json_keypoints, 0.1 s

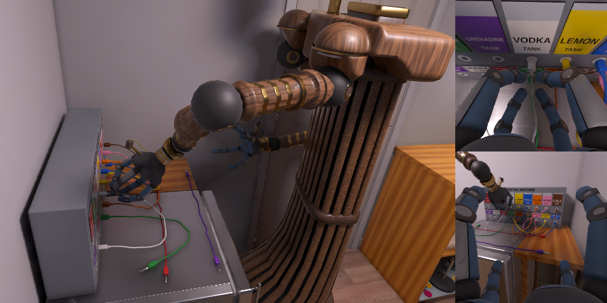R 318 -180 155, 88 45 17, 44 -59 -68, 195, tips 0 -110 179, 109 0 179, 0 109 179, -109 0 179. L 718 234 159, 75 16 -65, 60 -59 54, 31, tips 0 25 179, 25 -1 179, 0 -25 179, -25 0 179. Base. Camera 485 1170 810, -11 -88 -45, -99 7 10
{"right": {"points": [213.2, -234.0, 134.8, 271.3, -116.2, 228.4, 365.3, -243.4, 82.3], "thumb": [0.0, -109.6, 178.9], "index": [109.4, 0.0, 179.0], "middle": [0.0, 109.4, 179.0], "ring": [-109.4, 0.0, 179.0]}, "left": {"points": [628.2, 214.8, 236.2, 732.9, 219.5, 172.5, 702.6, 249.2, 144.9], "thumb": [0.0, 25.5, 178.8], "index": [24.6, -0.8, 179.0], "middle": [0.1, -24.8, 179.0], "ring": [-25.5, -0.3, 179.0]}, "base": [0.0, 0.0, 0.000]}

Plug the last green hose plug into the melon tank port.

{"right": {"points": [212.7, -234.2, 134.6, 270.8, -116.6, 228.4, 364.9, -243.6, 82.1]}, "left": {"points": [606.2, 206.8, 248.7, 710.7, 219.3, 185.2, 676.1, 248.2, 156.5], "thumb": [0.0, 26.4, 179.0], "index": [26.3, -0.2, 179.2], "middle": [-0.1, -26.7, 179.5], "ring": [-26.7, -0.3, 179.6]}, "base": [-0.6, -0.2, 0.000]}
